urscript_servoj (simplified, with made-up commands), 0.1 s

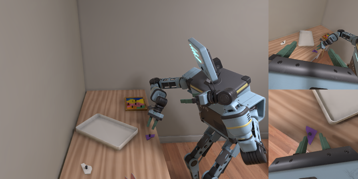R joints 91 58 -80 132 -137 71 57, 475 -193 73, 51 19 -84, 35 -94 0, 40. L joints 99 45 -19 116 -75 79 -3, 456 161 474, 33 -87 -38, -94 -34 -5, 110. Torso joints 393. Base. Camera 1159 941 980, -39 -82 -41, -90 43 1
right: servoj([1.5870, 1.0086, -1.3891, 2.3023, -2.3825, 1.2312, 0.9987])
right: rq_move(163)
left: servoj([1.7240, 0.7929, -0.3327, 2.0174, -1.3103, 1.3764, -0.0521])
left: rq_move(0)
set_torso([0.393])
set_base([0.000, 0.000, 0.0000])

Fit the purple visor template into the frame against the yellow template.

right: servoj([1.5839, 0.9329, -1.3993, 2.2575, -2.4098, 1.2621, 1.0312])
left: servoj([1.7222, 0.7930, -0.3325, 2.0191, -1.3107, 1.3753, -0.0520])
set_base([0.000, 0.000, -0.0001])
